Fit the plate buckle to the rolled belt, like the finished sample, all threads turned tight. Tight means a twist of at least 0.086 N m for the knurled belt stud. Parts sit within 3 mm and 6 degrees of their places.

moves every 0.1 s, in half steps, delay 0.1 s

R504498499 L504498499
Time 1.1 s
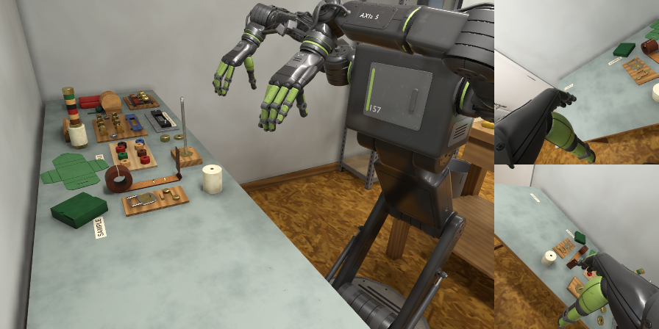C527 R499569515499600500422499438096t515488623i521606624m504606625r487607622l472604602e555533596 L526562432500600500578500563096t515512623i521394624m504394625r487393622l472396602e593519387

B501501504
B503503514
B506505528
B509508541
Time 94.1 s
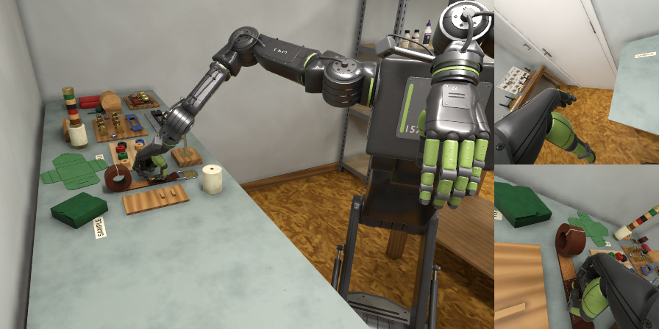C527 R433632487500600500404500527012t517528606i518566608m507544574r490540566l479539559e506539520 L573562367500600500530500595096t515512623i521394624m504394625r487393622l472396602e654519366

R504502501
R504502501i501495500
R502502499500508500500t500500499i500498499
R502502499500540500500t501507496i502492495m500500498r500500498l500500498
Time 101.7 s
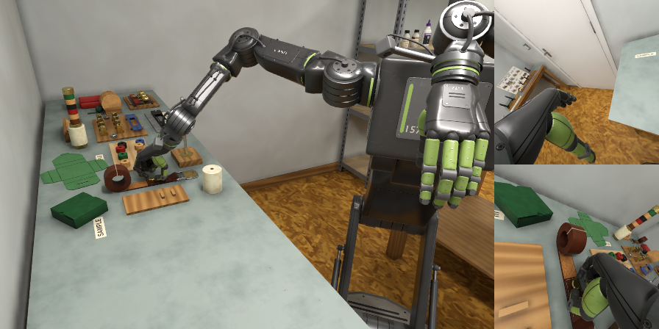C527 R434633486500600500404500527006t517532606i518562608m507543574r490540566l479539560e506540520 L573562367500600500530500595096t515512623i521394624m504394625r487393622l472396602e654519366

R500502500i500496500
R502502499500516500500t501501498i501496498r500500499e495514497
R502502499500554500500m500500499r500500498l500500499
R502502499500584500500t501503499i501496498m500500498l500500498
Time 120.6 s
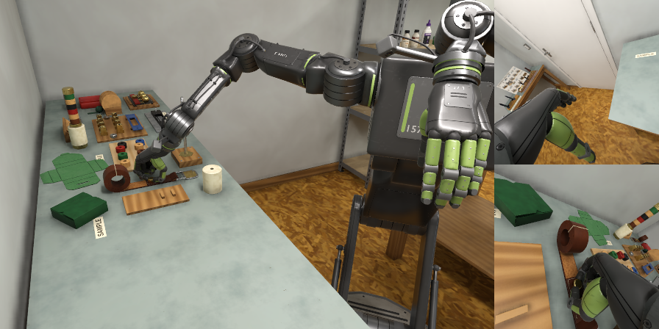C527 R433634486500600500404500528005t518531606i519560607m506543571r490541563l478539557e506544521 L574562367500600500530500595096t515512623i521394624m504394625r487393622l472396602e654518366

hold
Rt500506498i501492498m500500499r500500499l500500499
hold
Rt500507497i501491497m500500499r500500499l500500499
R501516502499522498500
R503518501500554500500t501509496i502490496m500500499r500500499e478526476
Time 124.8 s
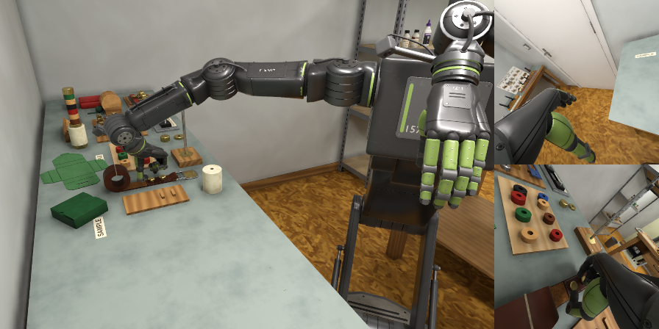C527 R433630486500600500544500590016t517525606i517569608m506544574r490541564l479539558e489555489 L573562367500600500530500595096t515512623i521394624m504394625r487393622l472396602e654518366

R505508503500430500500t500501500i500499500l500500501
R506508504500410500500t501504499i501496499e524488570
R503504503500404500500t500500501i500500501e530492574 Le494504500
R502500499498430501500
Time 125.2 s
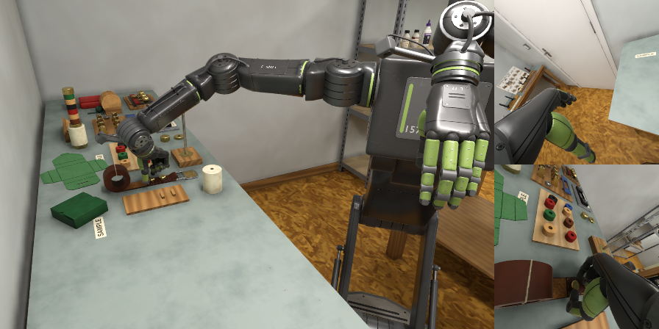C527 R433632486500600501494499600011t517528606i518565607m506544574r490541566l478539560e494553503 L574562367500600500530500595096t515512623i521394624m504394625r487393622l472396602e654519366

Rt500500501
R502500499500496500500i500501500
hold
Rt500503499i500497499
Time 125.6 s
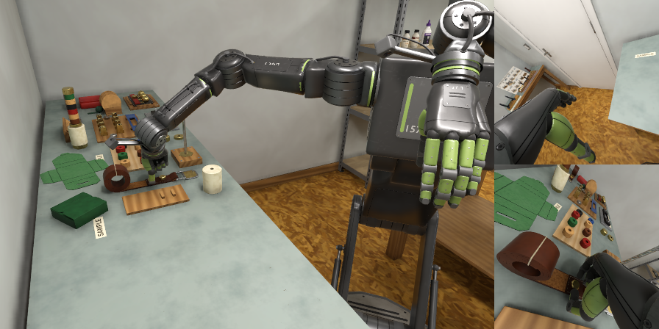C527 R433633486500600500472500596012t517528607i518566608m506544574r490541566l478539560e495552506 L573562367500600500530500595096t515512623i521394624m504394625r487393622l472396602e654519365

R503498503500500500500t500505500i500495500
R503502503i500495500
R503504503t500503500i501495500
R503504503t500498499
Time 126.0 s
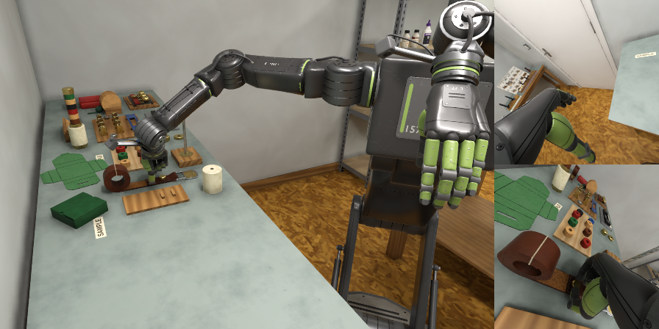C527 R433633486500600500472500596006t517532607i518561608m506544574r490541566l478539560e495552505 L574562367500600500530500595096t515512623i521394624m504394625r487393622l472396602e654519365

Rt501501499i501496498m500500499r500500499l501500499
R503504503t500502499m500500498r500500498l501500498
R503508501t500504499
R503512503i500495498m500500498r500500498
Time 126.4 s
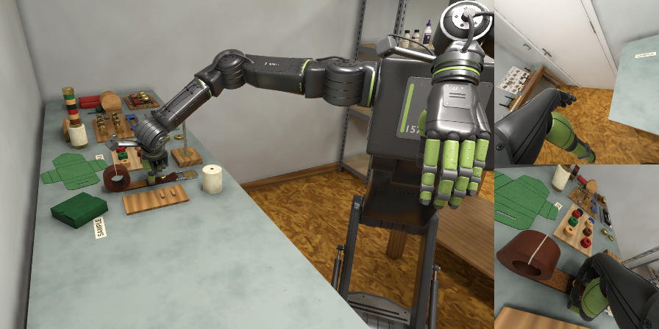C527 R433633486500600500472500596006t518532605i518561608m506544572r490540564l479539558e495552505 L574562367500600500530500595096t515512623i521394624m504394625r487393622l472396602e654519365

R503516503
R501520504t500503500i501493498m500500498l500501499
R501520504
Rt500505499i501492498r500501498l500500499
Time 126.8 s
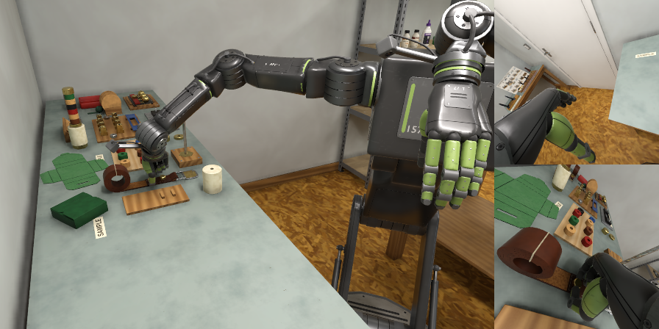C527 R434635486499600500472500596006t518532605i518561607m506544570r490541563l479540557e494553504 L574562367500600500530500595096t515512623i521394624m504394625r487393622l472396602e654519366

Rt500506498m500500499l500500499
Rt500507497i501491497
hold
R501516504499518498500
R503518503499544498500t501509497i502489497m500500499r500500499l500500499
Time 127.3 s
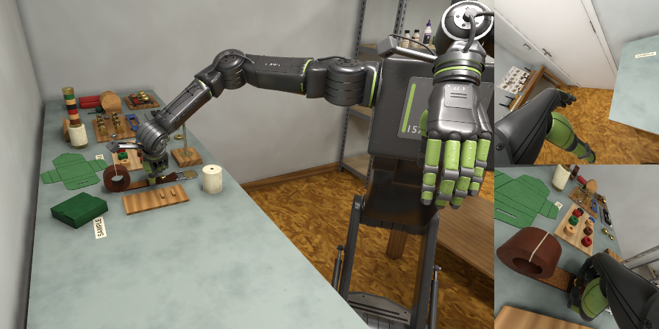C527 R434635486499600500476499597006t517532605i518561606m507544569r490541561l478540556e494553503 L574562367500600500530500595096t515512623i521394624m504394625r487393622l472396602e654519366

R503518503499560498500
R505518503499564498500t503510496i502488496m500500498r500500499
R505518503499564498500
R505518503499562498500t505511495i501487495r500500499l501501499
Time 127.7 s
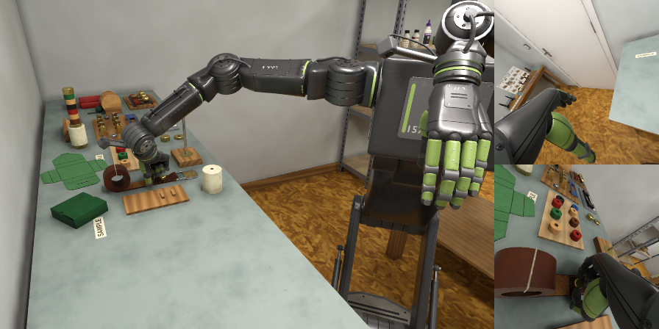C527 R433635486499600501515499599005t513532605i519561606m507544568r490541560l478540555e490555492 L574562367500600500530500595096t515512623i521394624m504394625r487393622l472396602e654519366

R505518503498544501500
R504516501498520501500
Rt508512495i502486495m500500499r500501499l500500499
hold
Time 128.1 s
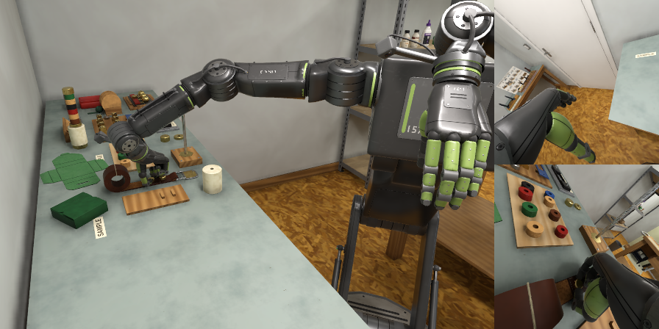C527 R433635486499600501539500592005t511533605i519561606m507544567r490541560l479541554e488556487 L574562367500600500530500595096t515512623i521394624m504394625r487393622l472396602e654519366

Rt507512495
R505518503499486498500t502505498i500494498
R505516503499464498500t499499500i499500500m500500501r500499501l500500501
R505514503497466499500t498497501i499502500
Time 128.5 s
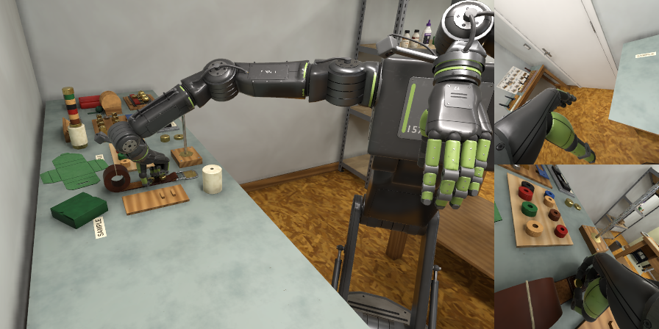C527 R434635485499600501532499595005t513533605i519561606m507544566r490542559l478541553e489555490 L574562367500600500530500595096t515512623i521394624m504394625r487393622l472396602e654519366

R506510504497482499500t496495501i499504500
R505498503t496495502i499505501
R504484501t497496502
R504474499t498497501
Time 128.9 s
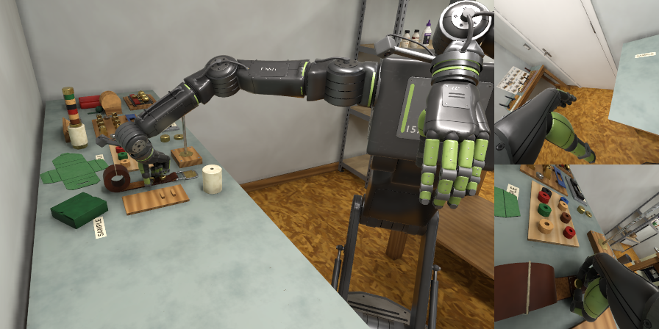C527 R434635486500600500520500598011t510528605i518565606m507544567r490541560l478541554e490555494 L573562367500600500530500595096t515512623i521394624m504394625r487393622l472396602e654519366

R504470501t502498500i500501501m500500502r500500502l500500501
R504478501t505499500i500501501m500500504l501499503
Rt505499501i499502502m500500505l501498503
Rt504499501m500500504r500500502l501499503
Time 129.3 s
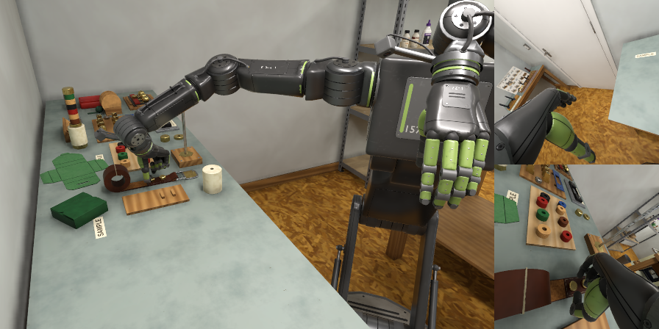C527 R434630486500600500520500598014t513526606i518567607m507544570r490541562l479540556e491554496 L574562367500600500530500595096t515512623i521394624m504394625r487393622l472396602e654519365

Rm500500503l500500502
Rt502497500i500502500r500500502l500500502
R504478501500496500500t500494500i499506499r500500502
R504452501500488500500t500494500i499506500
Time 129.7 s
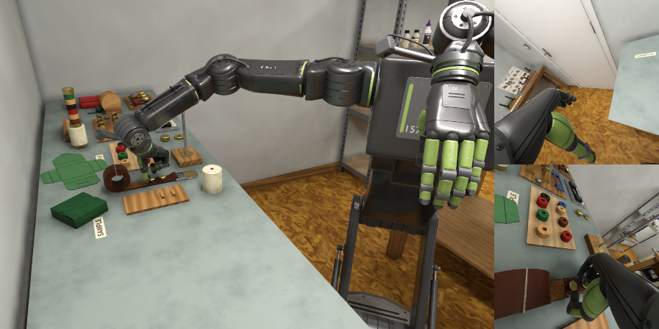C527 R434630486500600500520500598017t516524606i517569608m507544574r490541564l479539559e491554497 L573562367500600500530500595096t515512623i521394624m504394625r487393622l472396602e654519365

R503446501500468500500r500499501
R503456501500442500500t500499500r500499501e525500557 Le496500501
R504468501500426500500
R504474501500422500500
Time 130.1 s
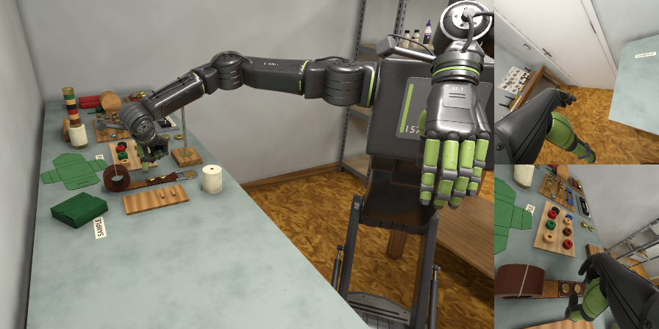C527 R434620486500600500488500599025t516519606i516575608m507544574r490540566l479539559e497553508 L573562367500600500530500595096t515512623i521394624m504394625r487393622l472396602e654519365

R503474501500422500500
R502474499497422499500
R503474501499426498500
R503474501500430500500e544496551
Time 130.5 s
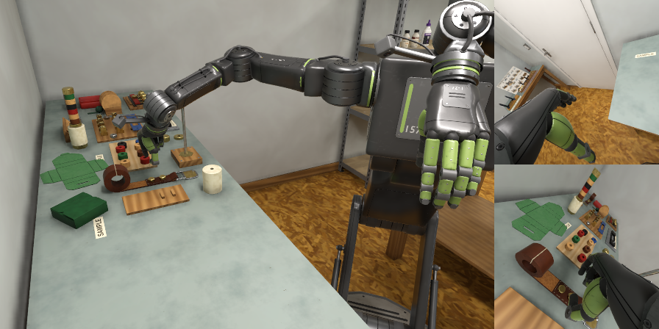C527 R434615486500600500435500576025t516520606i516575608m507544574r490540566l479539559e505550521 L573562367500600500530500595096t515512623i521394624m504394625r487393622l472396602e654519366

R502472499498444501500
R504474499498462501500
R503480501500478500500
hold
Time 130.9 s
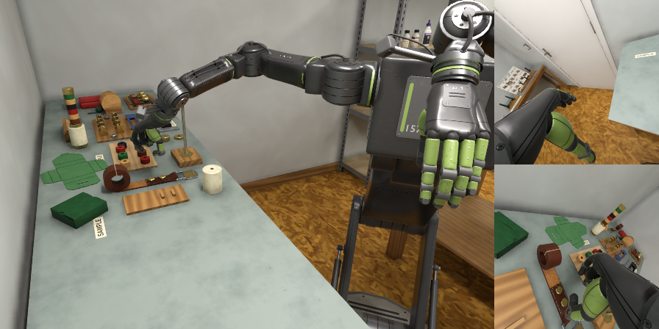C527 R434609486500600500411500545025t516520606i516575608m507544574r490540566l479539559e512549528 L574562367500600500530500595096t515512623i521394624m504394625r487393622l472396602e654519365

hold
R502498499500500500500
hold
hold
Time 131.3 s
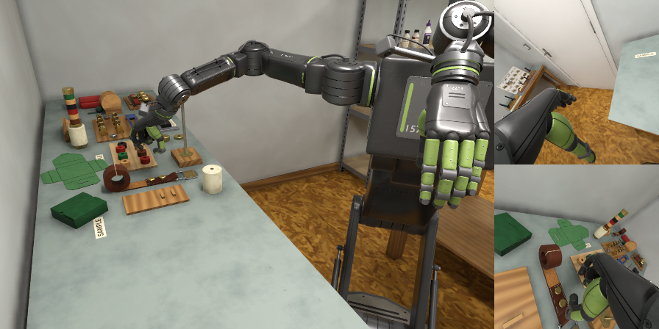C527 R434609486500600500411500545025t516520606i516575608m507544574r490540566l479539559e512549528 L573562367500600500530500595096t515512623i521394624m504394625r487393622l472396602e654519365

hold
hold
hold
hold
